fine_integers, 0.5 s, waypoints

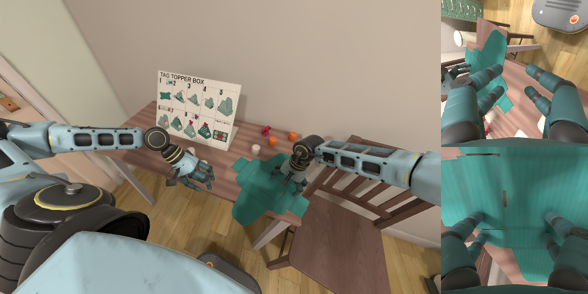R 507 -63 15, 0 0 -100, 26 97 0, 85, tips 18 -52 131, 19 50 131, -19 50 131, -19 -51 131. L 316 201 103, 7 -62 -78, -25 75 -61, 30, tips 19 23 131, 19 -24 131, -19 -24 131, -19 23 131. Base. Head 27 48. Camera 119 38 569, 59 31 -74, 46 -89 0
50675,-6334,1513,4105,31114,31,8499,1849,-5155,13096,1857,4964,13100,-1857,4965,13109,-1857,-5129,13102,31611,20099,10258,4117,-29217,10255,3013,1858,2280,13127,1857,-2353,13139,-1857,-2353,13139,-1857,2343,13140,0,0,0,4797,8376

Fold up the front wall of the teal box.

50634,-6287,578,4087,31135,10,8493,1858,-5009,13134,1857,5109,13106,-1857,5109,13110,-1857,-5015,13093,30008,10899,5634,-630,-28022,13647,3004,1858,2280,13131,1857,-2344,13144,-1857,-2345,13145,-1857,2337,13146,6,4,2,4797,8376
